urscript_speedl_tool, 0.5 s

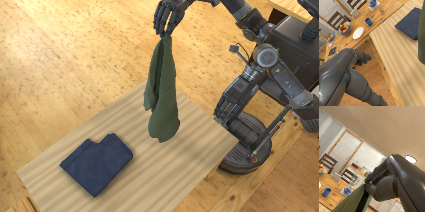R 18 513 601, -40 64 -65, -33 -77 -55, 0, tips 16 37 124, 22 51 126, 4 47 126, -12 47 122, -27 49 110. L 250 732 467, 0 100 0, 72 0 69, 96, tips 15 12 123, 21 -106 124, 4 -106 125, -13 -107 122, -28 -104 102. Base. Camera 1965, 0 85 53, 100 1 0

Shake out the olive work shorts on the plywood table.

speedl(in_tool([0.000, 0.000, 0.000, 0.00, 0.00, 0.00]), a=5) # right
rq_move(255) # right
set_thumb([0.000, 0.000, 0.000]) # right
set_index([0.000, 0.000, 0.000]) # right
set_middle([0.000, 0.000, 0.000]) # right
set_ring([0.000, 0.000, 0.000]) # right
set_little([0.000, 0.000, 0.000]) # right
speedl(in_tool([0.000, 0.000, 0.000, 0.00, 0.00, 0.00]), a=5) # left
rq_move(0) # left
set_thumb([0.000, 0.000, 0.000]) # left
set_index([0.000, 0.000, 0.000]) # left
set_middle([0.000, 0.000, 0.000]) # left
set_ring([0.000, 0.000, 0.000]) # left
set_little([0.000, 0.000, 0.000]) # left
set_base([0.000, 0.000, 0.000])
